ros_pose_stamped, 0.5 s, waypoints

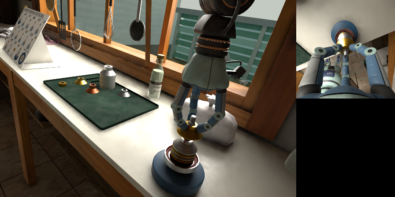R 557 -152 151, 2 -4 -100, -43 -90 3, 23, tips 0 -18 147, 16 10 146, -19 10 146. Base. Camera 326 -442 351, 34 84 -41, 94 -30 16
pose: {position: {x: 0.5571, y: -0.1522, z: 0.1515}, orientation: {x: 0.975, y: -0.220, z: 0.014, w: 0.018}}
gripper: {position: 0.0227}
thumb: {thumb_x: 0.0000, thumb_y: -0.0179, thumb_z: 0.1465}
index: {index_x: 0.0160, index_y: 0.0101, index_z: 0.1464}
middle: {middle_x: -0.0185, middle_y: 0.0105, middle_z: 0.1465}
base: {forward: 0.0000, left: 0.0000, turn_left: 0.000}

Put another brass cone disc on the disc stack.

pose: {position: {x: 0.5572, y: -0.1523, z: 0.1210}, orientation: {x: 0.975, y: -0.220, z: 0.014, w: 0.018}}
gripper: {position: 0.0074}
thumb: {thumb_x: 0.0000, thumb_y: -0.0139, thumb_z: 0.1457}
index: {index_x: 0.0111, index_y: 0.0058, index_z: 0.1448}
middle: {middle_x: -0.0129, middle_y: 0.0073, middle_z: 0.1443}
